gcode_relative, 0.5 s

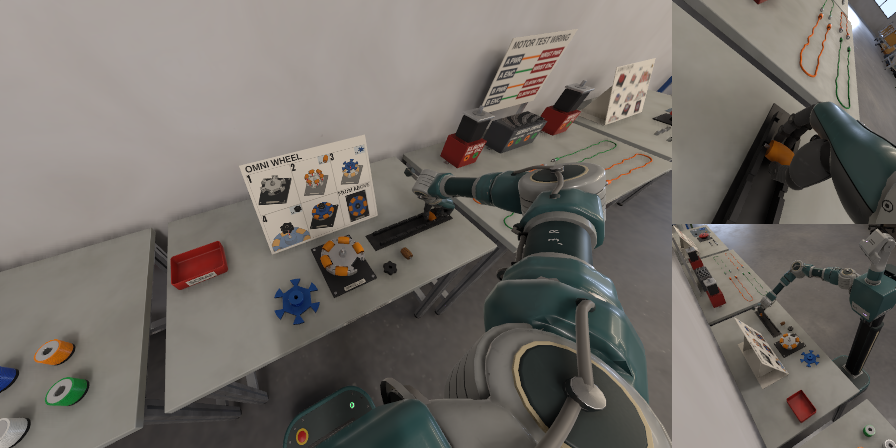R 487 -610 27, 0 0 -100, 0 -100 0, 24, tips 15 27 125, 24 65 126, 6 66 125, -10 40 66, -21 39 59. Base. Head -26 49. Camera 124 -40 648, 59 -28 -76, -43 -90 0

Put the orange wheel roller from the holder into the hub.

G91 G1 X0.5 Y0.4 Z-0.2 A0.0 B0.0 C0.0 S7.1
M100 (thumb) 1.0 12.6 -5.4
M100 (index) -1.4 -6.2 -3.2
M100 (middle) 0.1 -4.1 -3.2
M100 (ring) 0.1 -0.1 -4.2
M100 (little) 1.3 0.0 -2.8
